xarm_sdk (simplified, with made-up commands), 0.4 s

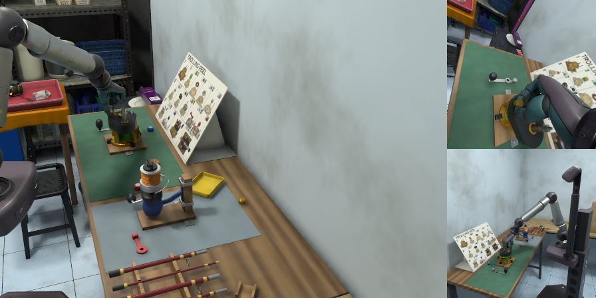R 324 439 128, 1 1 -100, 27 96 1, 6, tips 12 32 125, 17 62 127, 6 44 69, -10 41 63, -21 41 57. Base. Camera 639 -1054 794, 5 88 -48, 100 -5 3
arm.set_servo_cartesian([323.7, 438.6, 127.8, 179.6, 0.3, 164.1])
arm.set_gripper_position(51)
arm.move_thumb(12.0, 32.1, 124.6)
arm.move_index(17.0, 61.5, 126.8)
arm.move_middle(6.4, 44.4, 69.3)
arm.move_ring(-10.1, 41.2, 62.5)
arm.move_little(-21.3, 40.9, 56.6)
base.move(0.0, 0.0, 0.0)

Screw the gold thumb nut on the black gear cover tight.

arm.set_servo_cartesian([323.7, 438.1, 127.8, 179.6, 0.3, 164.0])
arm.set_gripper_position(100)
arm.move_thumb(16.4, 27.4, 123.7)
arm.move_index(14.1, 65.5, 125.8)
arm.move_middle(6.4, 44.3, 68.5)
arm.move_ring(-10.1, 41.2, 62.2)
arm.move_little(-21.2, 40.9, 56.2)
